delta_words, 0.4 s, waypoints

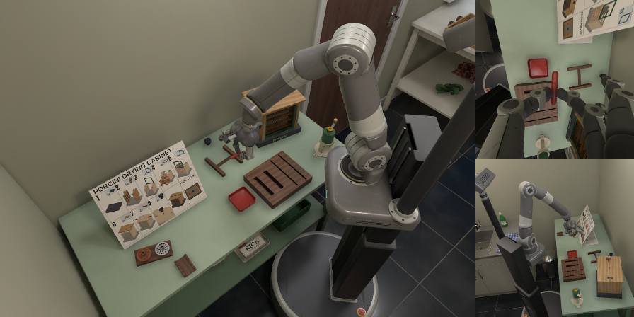R -6 1054 901, -19 98 9, -52 -18 83, 5, tips 0 -16 175, 30 95 177, 0 12 178, -30 95 177. Base. Camera 1357, -1 77 64, 100 1 0

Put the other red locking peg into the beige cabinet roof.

R right 83 up 12 away 121 tipaway 3 cw 2 tipright 2 close 5t500510496i500500500m500484493r500500500 B500500500
